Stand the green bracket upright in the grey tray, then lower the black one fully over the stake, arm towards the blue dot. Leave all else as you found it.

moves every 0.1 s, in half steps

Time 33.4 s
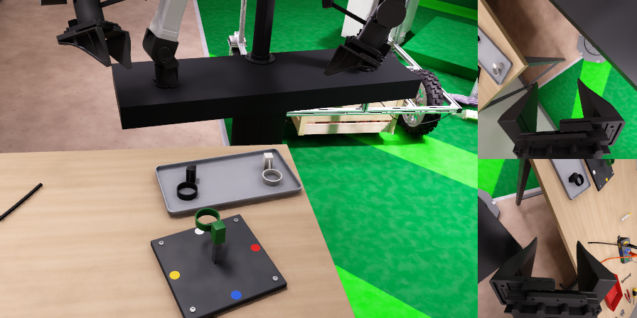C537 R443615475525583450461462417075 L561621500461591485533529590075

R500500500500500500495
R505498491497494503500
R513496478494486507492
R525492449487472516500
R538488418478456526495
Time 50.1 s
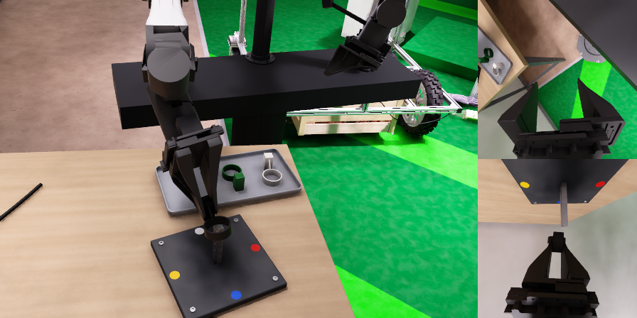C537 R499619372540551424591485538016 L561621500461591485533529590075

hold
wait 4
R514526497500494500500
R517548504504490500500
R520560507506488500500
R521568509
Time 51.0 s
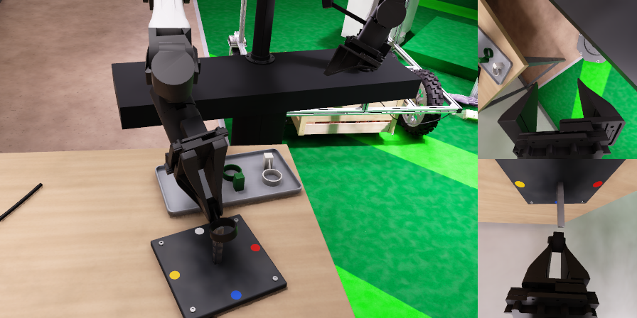C537 R500620372541550424591484539016 L561621500461591485533529590075

R519574510507488501500
R517574510
R514570509508492503500
R513578512510494504500
R521570509512496502500
R528560506
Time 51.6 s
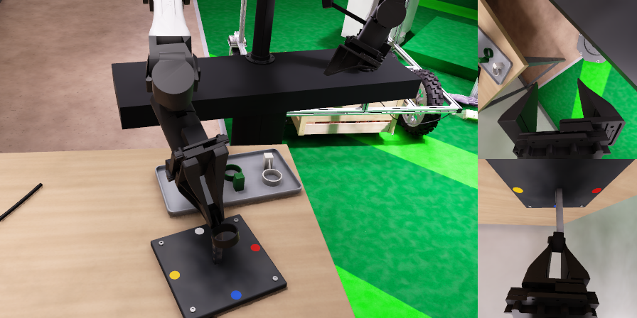C537 R501623372543550425590484541016 L561621500461591485533529590075

R530564512515496505500
R532570515518494508500
R532572515521494509500
R527574515522494511500
R521576520525496514500
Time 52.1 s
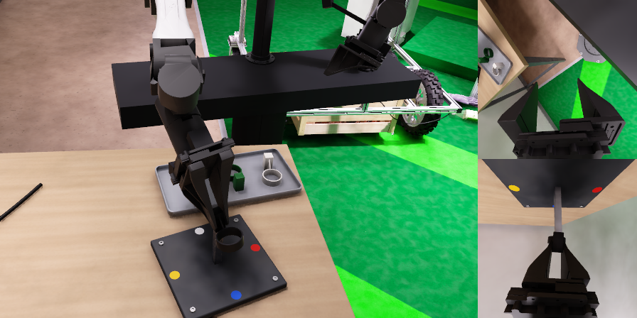C537 R503623371542551425590485541016 L561621500461591485533529590075

R517572521524496518500
R515572522526496522500
R513574521527496524500
R511574522526496526500
R510574520526496526500
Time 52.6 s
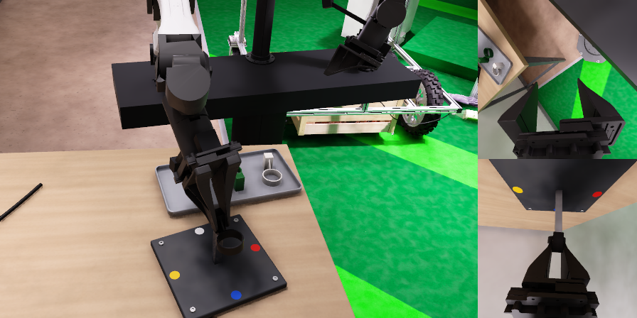C537 R503624371537558428591491540016 L561621500461591485533529590075

R508572520526496526500
R506572519526496526500
hold
hold
R504548520
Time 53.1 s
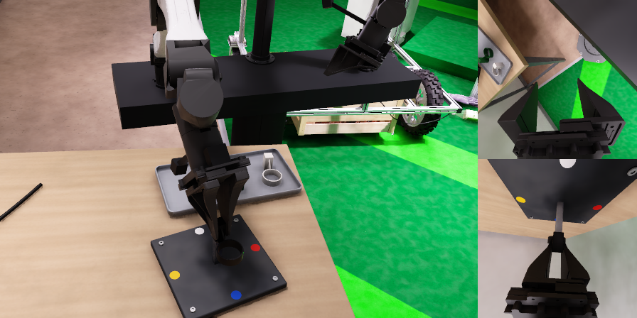C537 R503629371532566431592497540016 L561621500461591485533529590075

hold
R505534517512498508508
R506532509507498508500
R506532500505498507500
R504544499
